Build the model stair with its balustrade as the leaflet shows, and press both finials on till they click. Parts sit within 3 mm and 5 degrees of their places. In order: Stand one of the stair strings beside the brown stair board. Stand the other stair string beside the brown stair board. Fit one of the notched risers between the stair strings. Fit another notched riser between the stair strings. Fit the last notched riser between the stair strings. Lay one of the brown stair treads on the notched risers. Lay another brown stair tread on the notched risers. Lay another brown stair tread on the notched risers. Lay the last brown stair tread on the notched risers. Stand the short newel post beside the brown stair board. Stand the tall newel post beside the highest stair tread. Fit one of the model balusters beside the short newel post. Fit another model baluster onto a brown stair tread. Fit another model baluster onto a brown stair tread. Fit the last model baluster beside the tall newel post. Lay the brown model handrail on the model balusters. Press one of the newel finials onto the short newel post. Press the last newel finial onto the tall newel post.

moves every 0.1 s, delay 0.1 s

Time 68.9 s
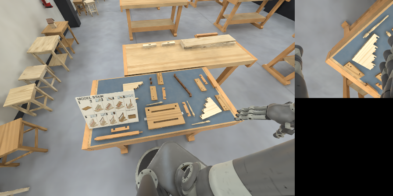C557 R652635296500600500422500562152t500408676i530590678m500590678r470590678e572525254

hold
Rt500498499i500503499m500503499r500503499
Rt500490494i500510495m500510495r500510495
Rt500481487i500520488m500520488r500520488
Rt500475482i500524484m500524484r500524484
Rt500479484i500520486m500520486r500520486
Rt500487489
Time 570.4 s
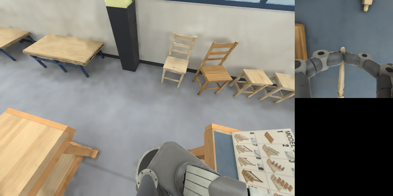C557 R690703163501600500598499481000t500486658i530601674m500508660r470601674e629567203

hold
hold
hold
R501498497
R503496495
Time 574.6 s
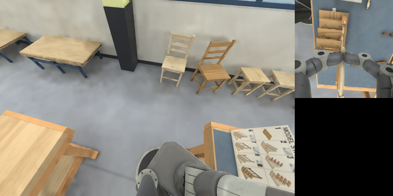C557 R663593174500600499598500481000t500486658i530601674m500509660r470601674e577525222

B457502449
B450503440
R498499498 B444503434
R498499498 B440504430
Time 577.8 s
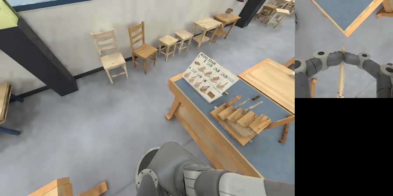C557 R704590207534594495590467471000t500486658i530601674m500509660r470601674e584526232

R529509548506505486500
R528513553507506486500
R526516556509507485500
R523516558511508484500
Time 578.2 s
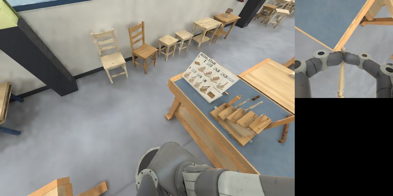C557 R718595229551586500579453459000t500486658i530601674m500509660r470601674e584526236

R517514559513508484500
R513513561514508485500
R508511559514508485500
R504510554514508486500
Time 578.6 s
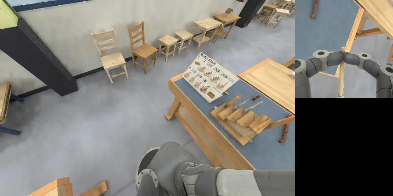C557 R726600255569572507561448441000t500486658i530601674m500509660r470601674e583526242

R500506540512506490500
R497503528509503493500
R497503521507503494500
R497503520507503494500t500502499m500495496
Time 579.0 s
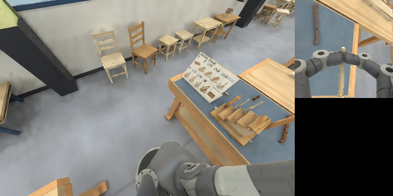C557 R726603271579560512548451428000t500486658i530600674m500509660r470601674e580526247

R497503523507503495500
R496503521507503495500
R494503521507502494500
R493504521507502494500
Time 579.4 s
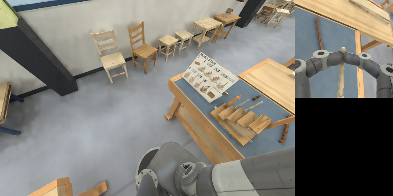C557 R725604281584552514541455421000t500486658i530600674m500509660r470601674e578526255

R493504521508503495500
R493504521508503495500
R490506523508503494500
R482514532513503491500
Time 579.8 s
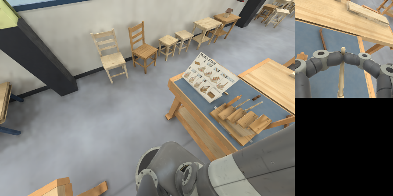C557 R721605290589543517535462414000t500486658i530600674m500509660r470601674e575528264

R475521540517503488500
R471527538517503488500
R468530534515502489500
R465532531515500490500
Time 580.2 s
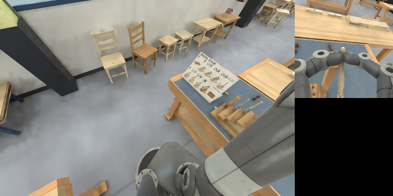C557 R710614306595524521526479406000t500486658i530600674m500509660r470601674e573533276

R465534530515498490500e503524540
R472533527513498491500
R483531525510498492500
R499527520507498494500
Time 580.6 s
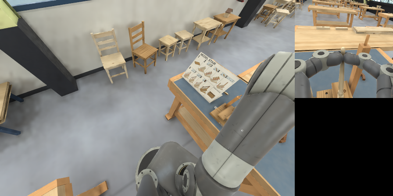C557 R697628319596506526526495404000t500486658i530600674m500509660r470601674e575544293

R511523516505498497500
R519518512
R521513508
R516508505
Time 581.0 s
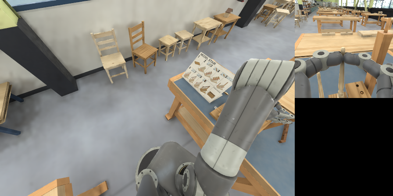C557 R702636326596500528528500404000t500486658i530600674m500509660r470601674e582555301

R511505503500500500500
hold
hold
R500500500
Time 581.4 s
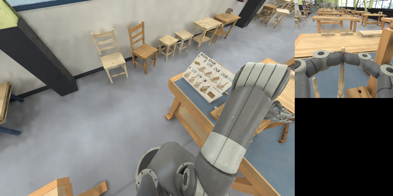C557 R706638327596500528528500404000t500486658i530600674m500509660r470601674e584557302

hold
hold
hold
R500503500
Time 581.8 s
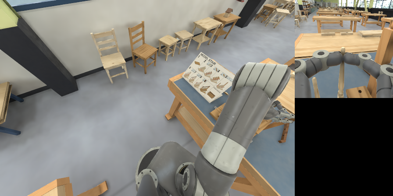C557 R706639327596500528528500404000t500486658i530600674m500509660r470601674e584557302

R500506500
R500507501
R500505500
R500503499
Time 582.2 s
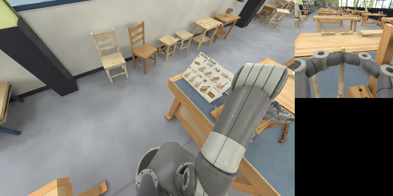C557 R706641327596500528528500404000t500486658i530600674m500509660r470601674e585559304

R500503499
hold
R500502500
hold
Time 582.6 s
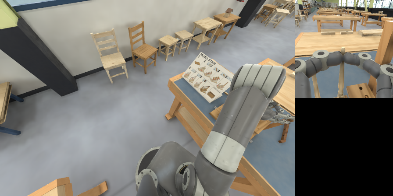C557 R706642327596500528528500404000t500486658i530600674m500509660r470601674e585560304

hold
hold
R500501500
R500503500500501499500
R501505500500502499500
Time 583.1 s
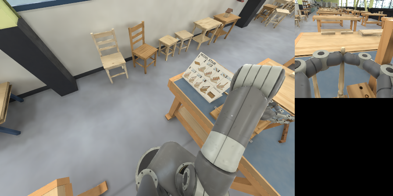C557 R706643327596500527527500404000t500486658i530600674m500509660r470601674e585561305

R500505501500502500500
hold
hold
hold
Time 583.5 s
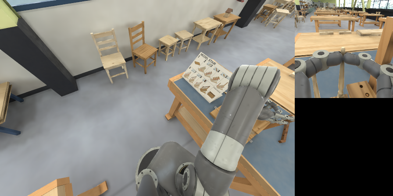C557 R707644327597500525525500403000t500486658i530600674m500509660r470601674e585562306

hold
Rt500501500m500497499
Rt500500499m500499500
Rt500498500m500502500
Rt500497500m500503500
Rt500496500m500505500
Rt500495500i500507496m500508500r500507496
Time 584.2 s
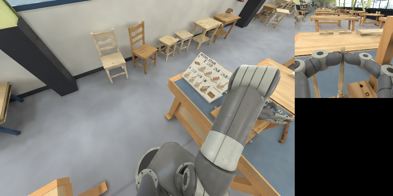C557 R706644327597500525525500403005t500483658i530600674m500511660r470601674e585562306

Ri500515490r500515490
Ri500516490r500516490
Rt500499500i500515489r500515489
Ri500511492r500511492
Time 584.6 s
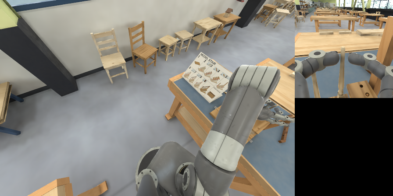C557 R706644327597500525525500403015t500480658i530617664m500518660r470618663e585562306

Ri500507494r500506495
hold
Ri500502498r500505496
hold
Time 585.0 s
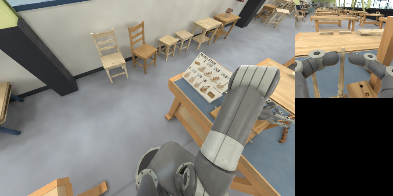C557 R706644327597500525525500403015t500479658i530624658m500518660r470624658e585562306

Ri500501499
R498499499
R495496498r500502498
R491491497
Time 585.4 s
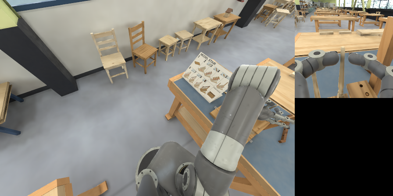C557 R705643327597500525525500403015t500479658i530624657m500518660r470623659e584561305

R488486496
R487477496
R489466496
R492457497r500503497
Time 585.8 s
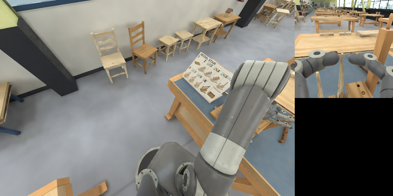C557 R700633325597500525525500403015t500479658i530624657m500518660r470623659e579551299

R496451499e480467471
R499447499
R500446501
R500450500
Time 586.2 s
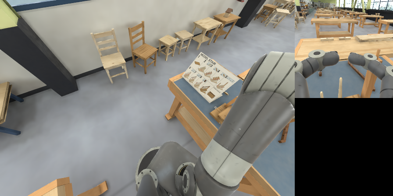C557 R699611325597500525525500403015t500479658i530624657m500518660r470622659e571537284

R500458499
R500468500
R500478500
R500487500
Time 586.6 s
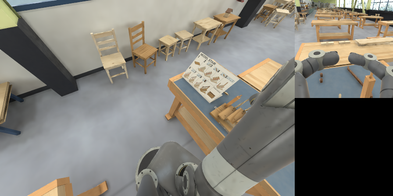C557 R699596325597500525525500403015t500479658i530624657m500518660r470622659e567530273

R501494500
hold
R500500500
hold
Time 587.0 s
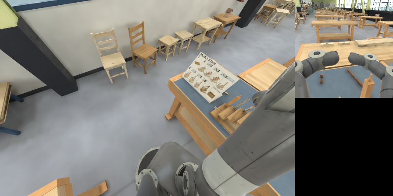C557 R699594325597500525525500403015t500479658i530624657m500518660r470622659e566530272

B503500499
B510500496
B521500492
B532500488
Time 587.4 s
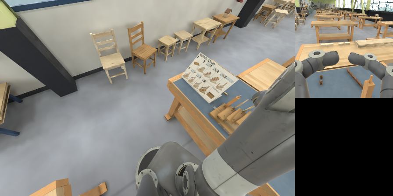C557 R699594325597500525525500403015t500479658i530625657m500518660r470622659e567529273

B542499484
B550499480
B556499479
R502501500 B561499477
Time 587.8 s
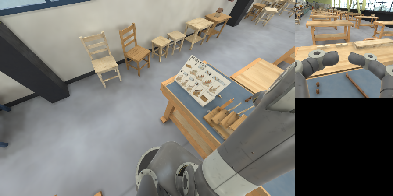C557 R699594325597500525525500403015t500479658i530625657m500518660r470622659e566529272

B564498475
B565498475
B564499477
B560499479
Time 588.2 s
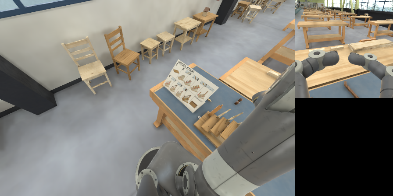C557 R699594325597500525525500403015t500479658i530625657m500518660r470622659e566530272

B555499479
B548499481
R499500500 B540499485
B530499489
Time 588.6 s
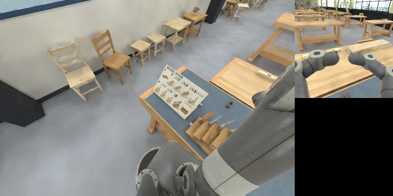C557 R699595325597500525525500403015t500479658i530625657m500518660r470622659e566530272

B519500494
B508500498
hold
hold
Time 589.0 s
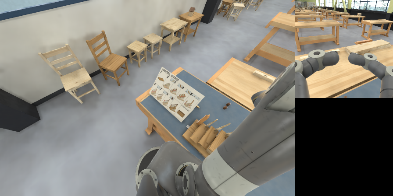C557 R699594325597500525525500403015t500479658i530625657m500518660r470622659e566530273

hold
hold
R499502504497499500500t500496500m500505500
R498504508493498500500
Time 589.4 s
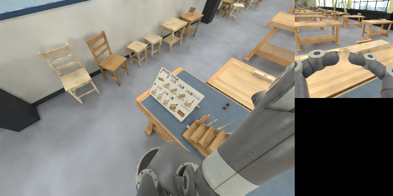C557 R699595326597500526526498403016t500479658i530625657m500519660r470622659e566530273

R498508515488496499500m500504500
R497512522483494499500
R495516528478493498500
R492519532474491498500
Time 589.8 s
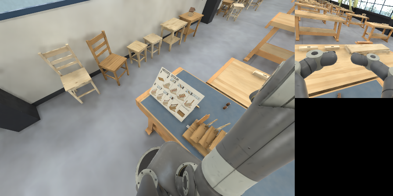C557 R697600335594506533533474409023t500476658i530625657m500523660r470622659e566532277

R491520533473490497500
R491521532473489497500
R491521530473489496500
R490521529473489496500
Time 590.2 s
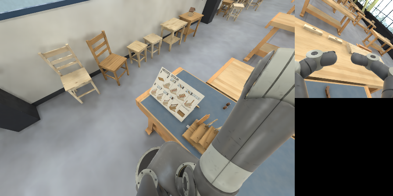C557 R694610349589516543543438435024t500476658i530625657m500523660r470622659e565535284

R488522529474488496500
R487522527474487495500
R487523526474486494500
R487523525475486494500
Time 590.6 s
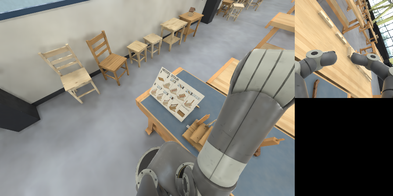C557 R688620362582528550545415474024t500476658i530625657m500523660r470622659e563539290

R486523524475486494500
R485523523475485493500
R484523521476484493500
R485523520476484493500
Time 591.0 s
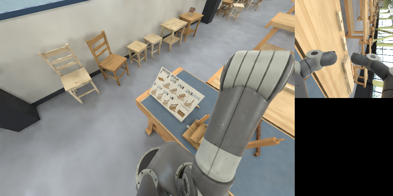C557 R681631372573540555536409519024t500476658i530625657m500523660r470622659e562543295

R485523519477484492500
R483523519477483492500
R483523517477482492500
R484522515478482492500
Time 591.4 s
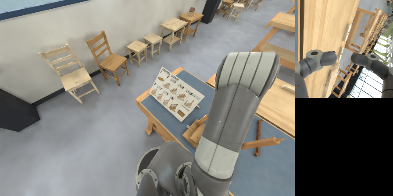C557 R674641381565551556514419557024t500476658i530625657m500523660r470622659e563546299

R483523514479481492500
R482523514479480492500
R483522512479480492500
R483522511480480492500
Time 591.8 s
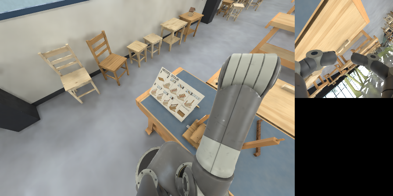C557 R666652387556562555483443580024t500476658i530625657m500523660r470622659e567548300

R482521510481479492500
R482522509481479492500
R483521508481478492500
R483521507481478493500
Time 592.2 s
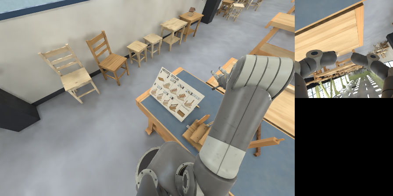C557 R658662391547571552450473582024t500476658i530625657m500523660r470622659e576549298

R484519506482478493500
R483518505483477493500
R483518504484476493500
R483519503484476493500
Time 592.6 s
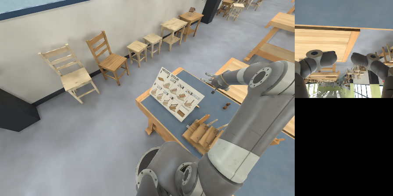C557 R651671393539580546422501563024t500476658i530625657m500523660r470622659e592552293

R484518503484476493500
R484518503484476494500
R485517502485475494500
R485517500485475494500
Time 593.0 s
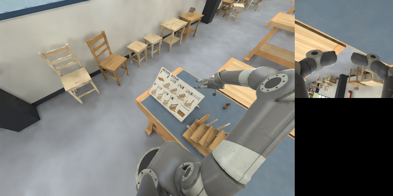C557 R644679394532586539406522527024t500476658i530625657m500523660r470622659e601558292

R486516500486475495500
R486516500486475495500
R487515499487474495500
R487514498487474495500
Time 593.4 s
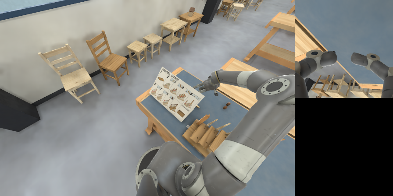C557 R637686394525592531406531484024t500476658i530625657m500523660r470622659e606564293

R488513498487475496500
R488513498488475496500
R490514498490478497500
R492515498491482498500
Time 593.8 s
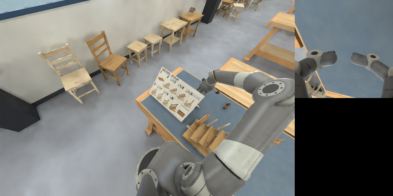C557 R632692393521595523422530445024t500476658i530625657m500523660r470622659e609570296

R494514499494487498500
R496512499496492499500
R498509499498496500500
R500505500
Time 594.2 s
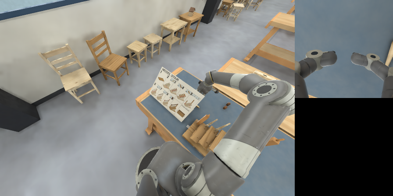C557 R630697392519596519431527433024t500476658i530625657m500523660r470622659e610574298

R500503500
hold
hold
hold
R503504498
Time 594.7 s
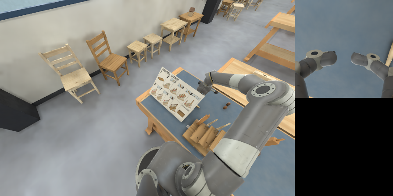C557 R630698392519596519431527433024t500476658i530625657m500523660r470622659e610575298

R504509496500500499500
R504514496e505508501
R503516498
R503516500
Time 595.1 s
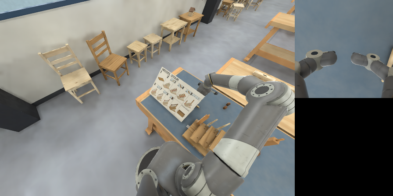C557 R632703391520596519431528433024t500476658i530625657m500523660r470622659e612578299

R503512502
R507507506
R512504510
R517501513
